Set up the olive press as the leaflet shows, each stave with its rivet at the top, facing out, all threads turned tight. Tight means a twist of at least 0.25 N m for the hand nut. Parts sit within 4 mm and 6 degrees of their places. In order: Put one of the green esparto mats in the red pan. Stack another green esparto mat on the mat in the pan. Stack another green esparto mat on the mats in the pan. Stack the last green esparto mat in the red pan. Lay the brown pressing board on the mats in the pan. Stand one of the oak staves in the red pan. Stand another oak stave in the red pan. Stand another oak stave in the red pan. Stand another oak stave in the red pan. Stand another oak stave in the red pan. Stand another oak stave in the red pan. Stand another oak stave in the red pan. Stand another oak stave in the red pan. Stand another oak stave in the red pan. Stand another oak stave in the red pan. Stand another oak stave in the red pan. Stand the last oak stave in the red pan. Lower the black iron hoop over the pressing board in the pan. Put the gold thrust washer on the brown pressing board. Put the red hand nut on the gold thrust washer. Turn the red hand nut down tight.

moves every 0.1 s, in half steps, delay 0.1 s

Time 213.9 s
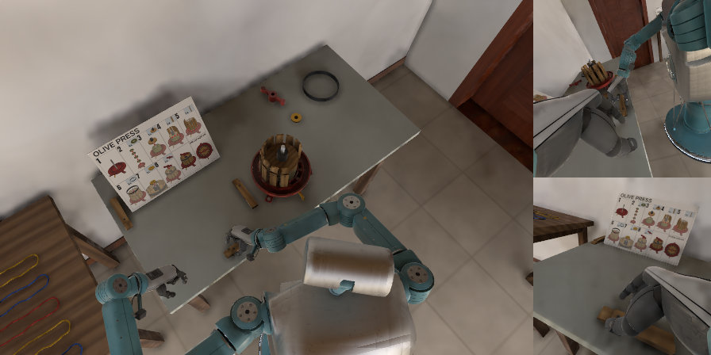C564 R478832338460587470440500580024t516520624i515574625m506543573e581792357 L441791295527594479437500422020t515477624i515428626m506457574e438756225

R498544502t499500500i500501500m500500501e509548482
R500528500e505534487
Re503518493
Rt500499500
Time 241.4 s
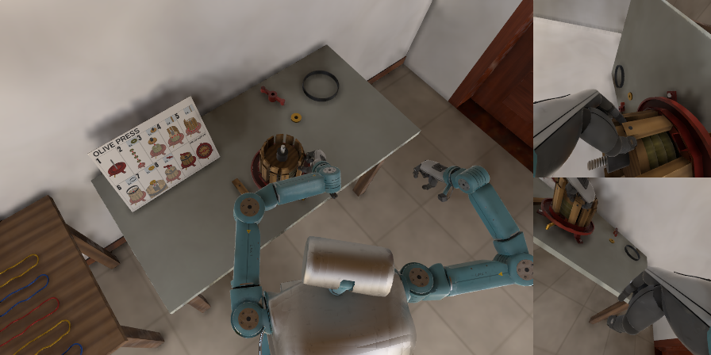C564 R647791387499600500456500590019t515523624i515571626m506544574e690762304 L544799409440575527458500409016t515475624i515432625m506455563e496757346

Lt500501500m500501504
Lm500501505
hold
hold
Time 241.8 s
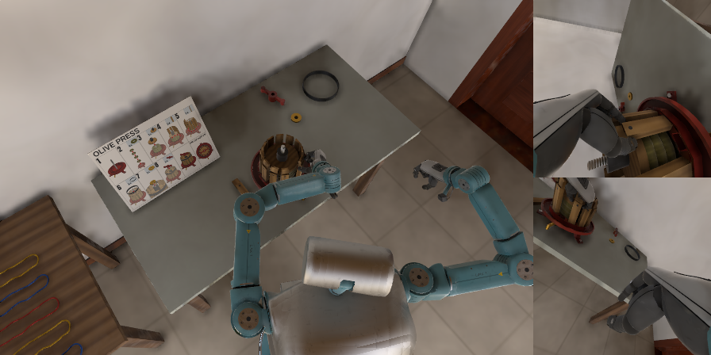C564 R647791387499600500456500590019t515523624i515571626m506544574e690762304 L544799409440575527458500409019t515477624i515430625m506456566e496757346

L509496496
L519488492
L530474486m500500502
L533460481
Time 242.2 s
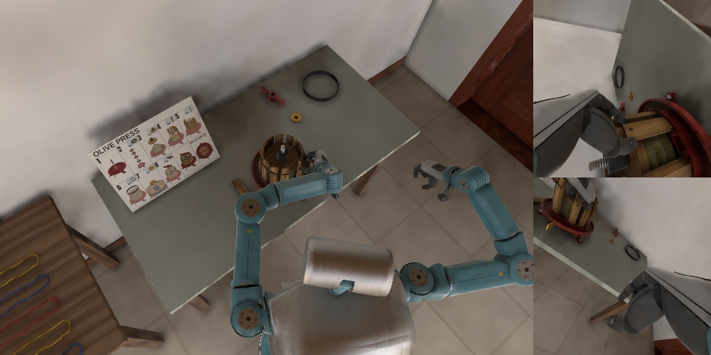C564 R647791387500600500456500590019t515523624i515571626m506544574e690762304 L547798408440575527458500409019t515477624i515430625m506456568e498756346

L531450471497502496500m500500502
L520448457496504493500t500503500i500497500m500500502
L494460434496508489500t500508500i500492500m500500502e454470495
L466476417493512485500m500500502e418462490
